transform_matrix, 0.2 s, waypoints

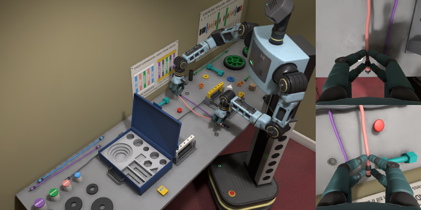R 438 -354 81, 12 13 -98, 91 39 16, 0, tips 19 -9 132, 19 8 132, -19 12 129, -19 -12 129. L 258 -41 79, 6 -13 -99, -83 -55 2, 2, tips 19 6 132, 19 -11 132, -19 -13 131, -19 11 130. Base. Camera 889 1167 1447, -15 -71 -68, -98 21 0
right matrix: -0.407 0.906 0.118 0.438 0.911 0.392 0.129 -0.354 0.070 0.160 -0.985 0.081; gripper: 0.000; thumb: 0.019 -0.009 0.132; index: 0.019 0.008 0.132; middle: -0.019 0.012 0.129; ring: -0.019 -0.012 0.129
left matrix: 0.551 -0.832 0.063 0.258 -0.822 -0.554 -0.129 -0.041 0.142 0.019 -0.990 0.079; gripper: 0.002; thumb: 0.019 0.006 0.132; index: 0.019 -0.011 0.132; middle: -0.019 -0.013 0.131; ring: -0.019 0.011 0.130
base: 0.000 0.000 0.000

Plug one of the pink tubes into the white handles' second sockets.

right matrix: -0.256 0.948 0.188 0.450 0.957 0.221 0.190 -0.323 0.139 0.229 -0.964 0.095; thumb: 0.019 0.020 0.113; index: 0.019 -0.031 0.101; middle: -0.019 -0.021 0.107; ring: -0.019 0.021 0.107
left matrix: 0.545 -0.829 0.125 0.283 -0.792 -0.558 -0.245 -0.029 0.273 0.034 -0.961 0.090; gripper: 0.000; thumb: 0.019 -0.023 0.113; index: 0.019 0.029 0.102; middle: -0.019 0.026 0.104; ring: -0.019 -0.026 0.104
